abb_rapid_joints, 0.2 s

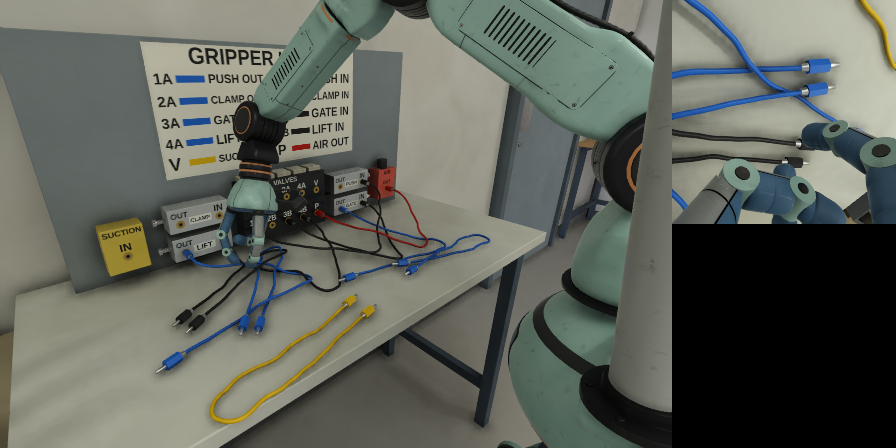R joints -23 41 85 21 52 -102, 469 296 103, -18 29 -94, -33 89 33, 33, tips 0 28 102, 19 12 147, -19 12 147. Torso joints 281. Base. Camera -102 539 413, 72 -58 -37, -63 -78 -1
MoveAbsJ [-22.9,41.2,85.2,21.3,51.8,-102.1], vmax, fine, tool0;
g_MoveTo 33.0;
Set_thumb [0.0,28.0,102.3];
Set_index [19.4,12.0,146.9];
Set_middle [-19.4,11.6,147.0];
Set_torso [281.5];
Set_base [0.0,0.0,0.0];

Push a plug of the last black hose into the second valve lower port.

MoveAbsJ [-27.8,45.1,79.7,21.3,52.3,-105.3], vmax, fine, tool0;
g_MoveTo 33.1;
Set_thumb [0.0,28.1,102.3];
Set_index [19.0,12.7,147.4];
Set_middle [-19.9,12.0,146.8];
Set_base [0.1,0.1,0.0];
